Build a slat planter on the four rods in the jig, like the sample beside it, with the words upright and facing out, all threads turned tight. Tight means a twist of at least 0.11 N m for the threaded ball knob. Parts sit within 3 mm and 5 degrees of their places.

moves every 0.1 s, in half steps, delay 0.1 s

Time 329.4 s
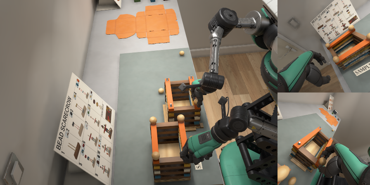C542 R539714474499600499486501599023t515526624i524565625m506565625r490542556l478542551e570656527 L528705397501600502600499503044t515483625i524424625m506423625r490460566l478461559e630678372

R500498500500454500500t500498500i500502500m500502500e484508534
R500500500500424500500t500498500i500502500m500502500
R500500500500400500500t500495500i500505500m500506500r500500501l500499501e478498570
R500498502500386500500t500496500m500506499r500499504
R502498502498384500500t500498501i499504500m500504500l501498505
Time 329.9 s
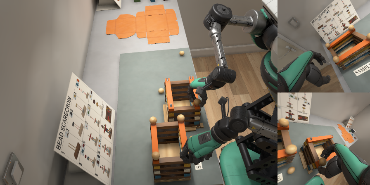C542 R538714473500600499432500573032t515523624i524570625m506570626r490541557l478542551e567656537 L528705397501600502600499503044t515483625i524424625m506423625r490460566l478461559e630679372

R502500502500384500500r500499507l500499503
R502500500500386500500l501498506
R500500500500386500500r500500504
R500498500498384500500r500500502l501499504
R500500502500384498500r500500502e506534594
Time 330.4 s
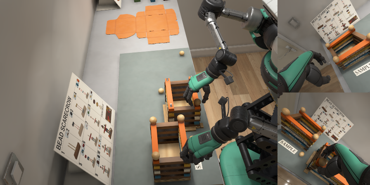C542 R538713473500600499402500481036t515521625i523573625m506573626r490540565l479539558e564657562 L528705397501600502600499503044t515483625i524424625m506423625r490460566l478461559e630678372

R500502502500386498500
R500500500498390498500
R498502500498396498500
R496500500498400498500
R498500500498400498500e490542490
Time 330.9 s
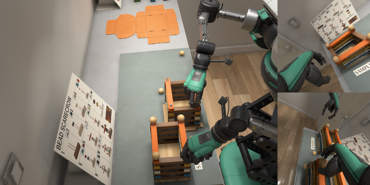C542 R538713474500600500460500408036t515521625i523573625m506573626r490540566l479539559e564668579 L528705397501600502600499503044t515483625i524424625m506423625r490460566l478461559e630678372

R500500500498396498500
R500498500500390500500
R500502500500386500500
R500500498500384500500e484518398
R500500498500382500500
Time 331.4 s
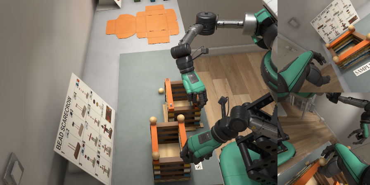C542 R538713474501600500550499414036t515521625i523573625m506573626r490540566l479539559e560679568 L528705397501600502600499503044t515483625i524424625m506423625r490460566l478461559e630678372

R502498500500382500500
R502502500502388500500e512468378
R502500500502402500500e520452392
R500498500502428502500
R500498502502462502500
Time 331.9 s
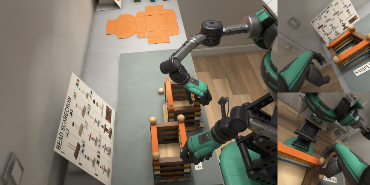C542 R538714474501600499599499489036t515521625i523573625m506573626r490540566l479539559e561675540 L528705397501600502600499503044t515483625i524424625m506423625r490460566l478461559e630678372

hold
hold
hold
hold
R500498498500502500500t500504500i500498500m500497500
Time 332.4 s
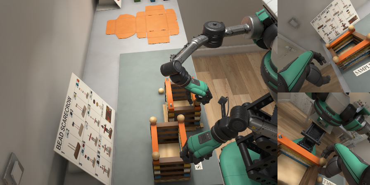C542 R538714474501600500600499499036t515521625i523573625m506573626r490540566l479539559e563674535 L528705397501600502600499503044t515483625i524424625m506423625r490460566l478461559e630678372

R500498498500506500500t500507500i500495500m500494500
R500500500500508500500
R500500502500508500500t500506500i500495500m500494500
R502500502500510500500t500501500i500495500m500494500
R502498500500516500500t500500499i500495500m500499499
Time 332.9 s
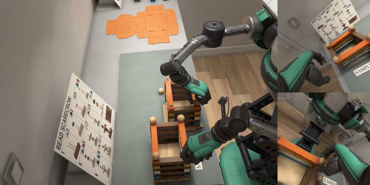C542 R538714474501600500600499494025t515527625i523567626m506566626r490540566l479539559e562674535 L528705397501600502600499503044t515483625i524424625m506423625r490460566l478461559e630678372

R500500500500538500500t501509497i500497499m500497498e490498540
R500500502500562500500t502522494i499494498m500492497r500500498l500501498
R500500502500592500500t504532489i498488496m499487495r500500497l501500497e486500606
R500498502500612500500t504533487i498486495m499485494l501500497
R502498502498624502500i498485495r500500497l501500497e506482634
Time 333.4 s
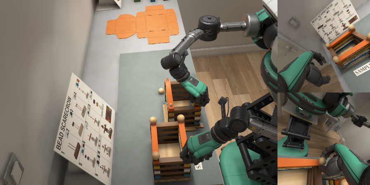C542 R538714474501600501584500445021t515529624i524565625m506565625r490540564l479539557e560674549 L528705397501600502600499503044t515483625i524424625m506423625r490460566l478461559e630678372

R502498500498626502500r500500497
R504496500498620500500l500500498e528446600
R504496500498614500500r500500497l500500498
R502496498498604500500
R502496498498596502500r500501497l500501498e538400508
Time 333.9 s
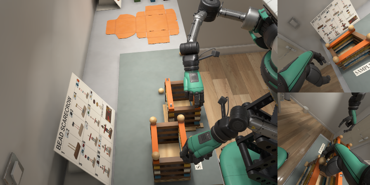C542 R538714474501600500487500401020t514530624i524565625m505564625r490540559l479539554e566661578 L528705397501600502600499503044t515483625i524424625m506423625r490460566l478461559e630678372

R502496498500592502500e544384480
R502496496500590502500
R500498496500590502500t506531488r500501498l500501499e544404440
R500498498500594502500
R500498498502606502500e516460422
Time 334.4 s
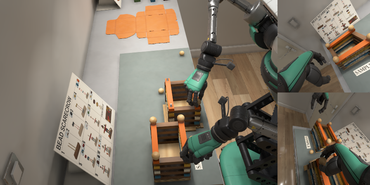C542 R539714474501600498425499434020t514530624i524565625m505564625r490541557l478541552e574640571 L528705398501600502600499503044t515483625i524424625m506423625r490460566l478461559e630678372

R498496496502616502500i497484495r499502499l500501499
R498496498502610502500
R498496498502594502500
R498496498502572502500
R498496498502556502500e486524454
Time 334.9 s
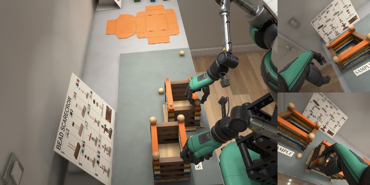C542 R539714474500600498401501516020t513530624i524565625m505564625r490543556l478542551e577633551 L528705397501600502600499503044t515483625i524424625m506423625r490460566l478461559e630678372

R498496498502546502500e472540472
R498496500500546500500e468548478
R498496500500546500500e472548476
R500498500502542500500t508531487e476546476
R500498500502532500500e480540482
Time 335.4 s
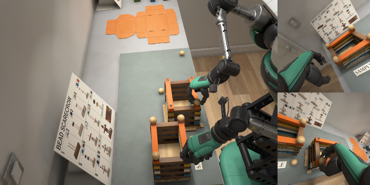C542 R539714474500600498418501557020t513530624i524565625m505565625r490543556l478542551e571645542 L528705397501600502600499503044t515483625i524424625m506423625r490460566l478461559e630678372

R500498500500522500500
R500496500500516500500e490522492
R500498500500516500500
R500500500500494500500t510531487i497484494e504492502
hold
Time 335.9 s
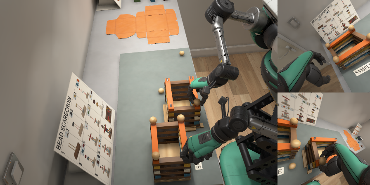C542 R539714473500600499427501568020t512530624i524565625m505565625r490543556l478542551e568650540 L528705397501600502600499503044t515483625i524424625m506423625r490460566l478461559e630678372

hold
hold
hold
R500498500500508500500
R500498500500516500500e494516490
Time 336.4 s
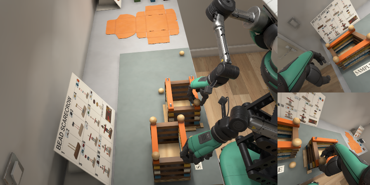C542 R539714474499600499423500564020t515530624i524565625m505564625r490543556l478542551e569647540 L528705397501600502600499503044t515483625i524424625m506423625r490460566l478461559e630678372

R500498498500520500500
R500498498500520500500e492522488
R500498500500520500500
R500498500500522500500e494520490
R500498498500522500500e494524488
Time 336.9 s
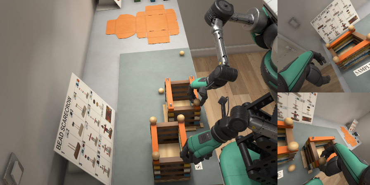C542 R539714474499600499435501576020t514530624i524565625m505564625r490543556l478542551e568652538 L528705397501600502600499503044t515483625i524424625m506423625r490460566l478461559e630678372

R500498500500520500500
R500498500500514500500
R500496500500510500500
R500498500500508500500
R500498500500508500500i496482494
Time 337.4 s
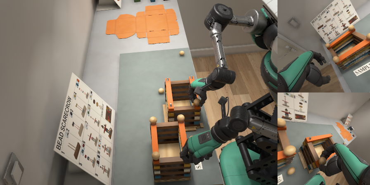C542 R539714473500600499445501584020t514530624i524565625m505565625r490543556l478542551e567655535 L528705397501600502600499503044t515483625i524424625m506423625r490460566l478461559e630678372

R500498500500508500500
R500498500500508500500
R500500500500500500500
hold
hold
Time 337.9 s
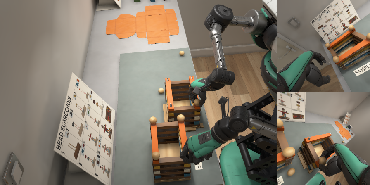C542 R539714473499600499447501585020t514530624i523566625m505564625r490543556l478542551e567656534 L528705397501600502600499503044t515483625i524424625m506423625r490460566l478461559e630678372

hold
hold
R500498500t509529489i498483494
Rt505514496i499492498m500493498
R500496500t499500500i499500500m500500501e496510502
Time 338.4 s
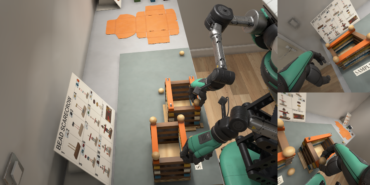C542 R539714473499600499447501585020t514530624i523566625m505564625r490543556l478542551e567656535 L528705397501600502600499503044t515483625i524424625m506423625r490460566l478461559e630678372

Rt500499500i500501500m500501500e494514504
R500496500t500499500i500502500m500501500
R500494500t501499500i500502500m500502499
R502490500t500498499i499503499m500503499
R502468502t501491499i500508500m501509499r500499502l500499501
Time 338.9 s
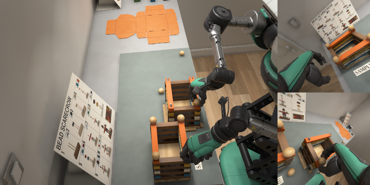C542 R539713473499600499447501585027t514526625i523569625m505568625r490543556l478542551e567657535 L528705397501600502600499503044t515483625i524424625m506423625r490460566l478461559e630679372

R500446510500494500500t501487500i500512500m501513500r500498506l501498505
R500444546500476500500i501508500m501509500r500499505l500498504
R500458586500456500500t500495500r500499503l501498506
R500482616500442500500t500499500r501498504
R500504626500438500500l501500504
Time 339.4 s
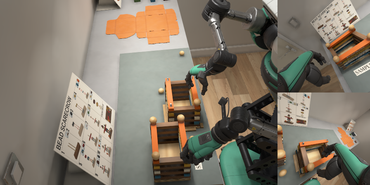C542 R539703485499600499431500572050t515514624i523579625m506579625r490541561l478539557e566652547 L528705397501600502600499503044t515483625i524424625m506423625r490460566l478461559e630679372

R500516626500436500500r500499503l501500502
R502520622500436500500l500500501
R502524620502436500500r500501501e566536670
R502528622502438500500r500501501e590548666
R502534622500438500500r500501501e612566656
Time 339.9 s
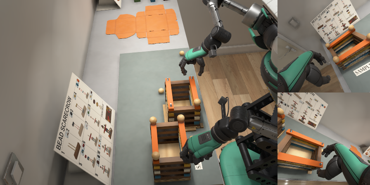C542 R538708519499600498402499518050t515514624i524579625m506579625r490540565l479539559e578659600 L528705397501600502600499503044t515483625i524424625m506423625r490460566l478461559e630678372

R502538622500438500500e630578636
R500540620502438500500e642576612
R500540620502440500500e646572584
R500538618500440500500e640562558
R500540620500438500500
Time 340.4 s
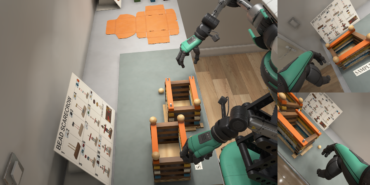C542 R538717546500600498404499470050t515514624i524579625m506579625r490540566l478539559e606674624 L528705397501600502600499503044t515483625i524424625m506423625r490460566l478461559e630679372

R498540620500438500500
R498540620500438500500
R498540618500438500500
R500540618502436502500
R500540618502436502500
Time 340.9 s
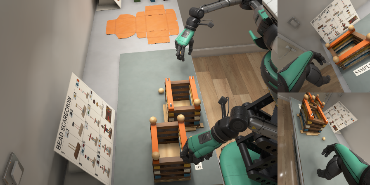C542 R538728577500600498433498426050t515514624i524579625m506579625r490540566l478539559e628683629 L528705397501600502600499503044t515483625i524424625m506423625r490460566l478461559e630679372

R500540618500436500500
R500540616500438500500
R500538612502440500500
R498530594502450502500
R498522568502462500500
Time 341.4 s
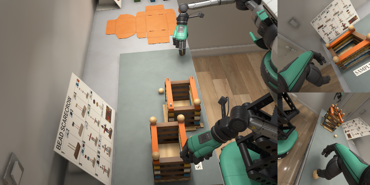C542 R538738606500600498480498402050t515514624i524579625m506579625r490540566l478539559e622682628 L528705397501600502600499503044t515483625i524424625m506423625r490460566l478461559e630679372

R500512536502478500500
R500504512
hold
hold
R496514500t500505500i500495500m500495500
